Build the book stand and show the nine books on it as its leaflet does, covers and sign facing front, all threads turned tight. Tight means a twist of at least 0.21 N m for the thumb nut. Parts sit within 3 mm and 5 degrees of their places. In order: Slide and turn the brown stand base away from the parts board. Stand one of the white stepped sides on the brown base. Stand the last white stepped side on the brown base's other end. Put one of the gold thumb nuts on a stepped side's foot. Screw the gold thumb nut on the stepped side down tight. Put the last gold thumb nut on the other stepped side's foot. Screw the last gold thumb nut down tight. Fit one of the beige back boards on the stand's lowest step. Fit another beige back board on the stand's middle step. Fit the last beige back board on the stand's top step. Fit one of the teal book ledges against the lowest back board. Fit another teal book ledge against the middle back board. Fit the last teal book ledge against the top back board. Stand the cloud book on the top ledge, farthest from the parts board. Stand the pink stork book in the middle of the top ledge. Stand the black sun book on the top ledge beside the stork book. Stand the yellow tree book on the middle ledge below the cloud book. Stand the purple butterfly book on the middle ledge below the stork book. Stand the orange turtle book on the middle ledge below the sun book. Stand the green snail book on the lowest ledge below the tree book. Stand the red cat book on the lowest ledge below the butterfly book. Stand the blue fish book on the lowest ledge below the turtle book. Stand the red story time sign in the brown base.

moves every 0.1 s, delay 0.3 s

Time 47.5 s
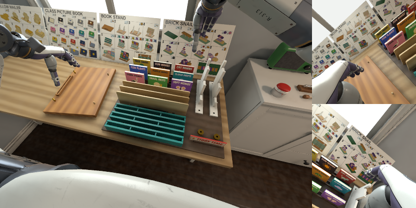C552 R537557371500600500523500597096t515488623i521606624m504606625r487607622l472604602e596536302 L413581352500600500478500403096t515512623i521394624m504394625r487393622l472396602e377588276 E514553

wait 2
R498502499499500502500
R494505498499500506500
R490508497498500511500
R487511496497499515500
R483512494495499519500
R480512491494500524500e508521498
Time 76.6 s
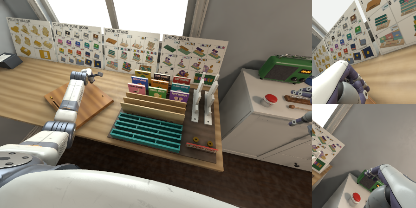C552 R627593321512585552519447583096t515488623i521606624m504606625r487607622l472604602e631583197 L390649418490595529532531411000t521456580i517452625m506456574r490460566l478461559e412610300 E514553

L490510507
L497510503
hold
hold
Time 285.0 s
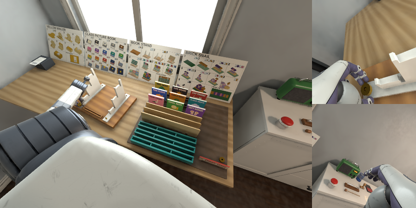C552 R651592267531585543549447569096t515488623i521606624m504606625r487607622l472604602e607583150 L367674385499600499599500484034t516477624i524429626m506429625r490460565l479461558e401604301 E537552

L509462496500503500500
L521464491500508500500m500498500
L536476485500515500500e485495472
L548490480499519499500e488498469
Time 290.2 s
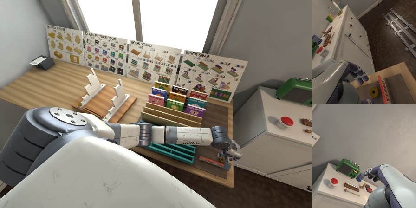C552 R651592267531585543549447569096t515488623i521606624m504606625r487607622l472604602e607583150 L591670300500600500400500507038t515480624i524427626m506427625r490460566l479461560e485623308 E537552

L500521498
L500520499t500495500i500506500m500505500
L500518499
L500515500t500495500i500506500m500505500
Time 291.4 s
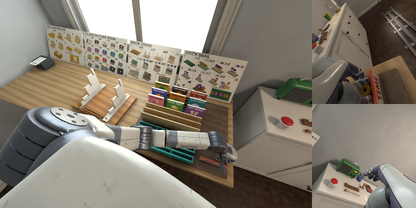C552 R651592267531585543549447569096t515488623i521606624m504606625r487607622l472604602e607583150 L591681299500600500400500507023t515475625i524437626m506437626r490460566l479461560e485624305 E537552

Li499506498m500505498r500500497l501499497
Lr500500497
Lt501490498r500500497l501500498
Lr500500497l500500498
hold
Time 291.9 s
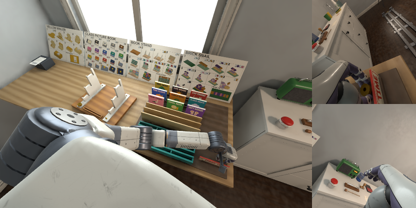C552 R651592267531585543549447569096t515488623i521606624m504606625r487607622l472604602e607583150 L591681299500600500400500507020t515472624i524438625m506436625r490460563l479461556e485624305 E537552

L500494500t502488497i499507498r500499497l500500498
L500484500l500499498
L496471502500499500500
L488460505r500499499l500499499
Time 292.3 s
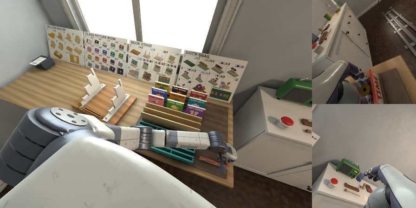C552 R651592267531585543549447569096t515488623i521606624m504606625r487607622l472604602e607583150 L591681299500600500400500507020t515472624i524438625m506436625r490460559l479460554e485624305 E537552

L474460510499498500500e477497519
L460469515499497500500
L449484518500496501500r499499499l500499499
L444493519500496501500
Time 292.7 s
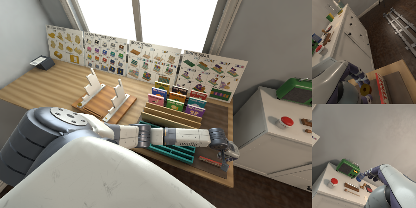C552 R651592267531585543549447569096t515488623i521606624m504606625r487607622l472604602e607583150 L589671300500600500400500506020t515472624i524438625m506436625r490459557l478459552e483623308 E537552

L443498520500496501500
L443500521500496501500
L444500521500496501500
L443500521499496500500
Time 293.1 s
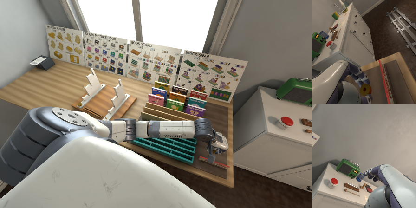C552 R651592267531585543549447569096t515488623i521606624m504606625r487607622l472604602e607583150 L571662306501600500400501501020t515472624i524438625m506436625r490458556l478458551e465623314 E537552

L443500521499496500500
L444499520500496500500
L443499521500496501500
L443499521500496501500
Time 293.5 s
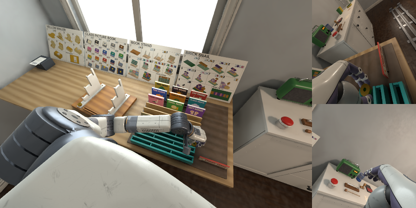C552 R651592267531585543549447569096t515488623i521606624m504606625r487607622l472604602e607583150 L548662314500600500400500495020t515472624i524438625m506436625r490458556l478458551e442620317 E537552

L444500521500496501500
L445500520500496500500
L445499520500496500500
L443499521500496500500
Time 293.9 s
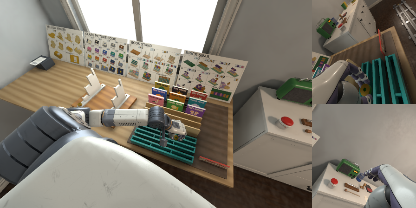C552 R651592267531585543549447569096t515488623i521606624m504606625r487607622l472604602e607583150 L525661322500600500401500490020t515472624i524438625m506436625r490458556l478458551e419608318 E537552

L444499520500496500500
L443500521500495501500
L444500521500496501500
L444500521500496500500t503488497m500505498r500499500
